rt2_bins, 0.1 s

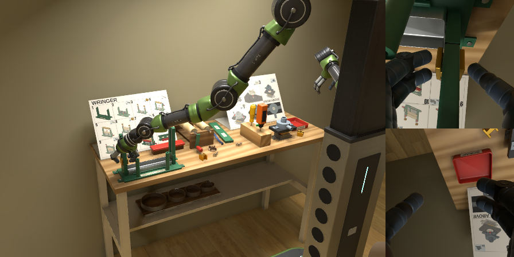R 421 -399 283, 33 -17 -93, 19 98 -11, 60, tips 0 -39 145, 12 38 146, -12 38 146. L 493 718 85, 54 -1 -84, 2 100 0, 40, tips 0 29 145, 12 -28 146, -12 -28 146. Base. Camera -866 1095 840, 81 -43 -40, -46 -89 1

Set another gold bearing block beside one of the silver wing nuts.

0 132 136 128 129 130 135 154 128 128 128 128 128 128 128 128 128 126 128 130 128 128 128 174 128 128 128 128 128 128 128 128 128 128 128 128
